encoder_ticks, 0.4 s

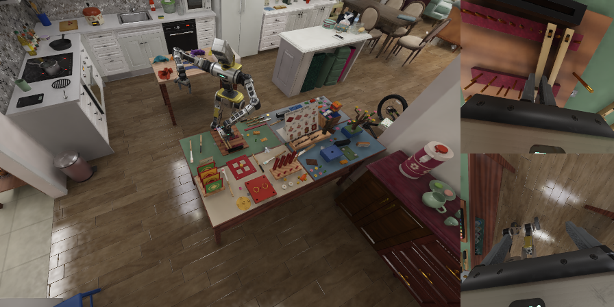R joints 137 65 -125 123 110 -87 52, 349 -271 285, 1 0 -100, 0 -100 0, 110. L joints 83 47 -109 80 89 -66 90, 495 295 44, 0 0 -100, 83 -56 0, 11. Torso joints 451. Base. Camera 1502 895 1407, -52 -29 -80, -52 86 3
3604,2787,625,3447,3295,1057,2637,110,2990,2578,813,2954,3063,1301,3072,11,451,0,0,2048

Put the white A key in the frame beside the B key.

3604,2787,625,3447,3295,1057,2636,110,2990,2575,811,2955,3057,1300,3078,26,451,0,0,2048
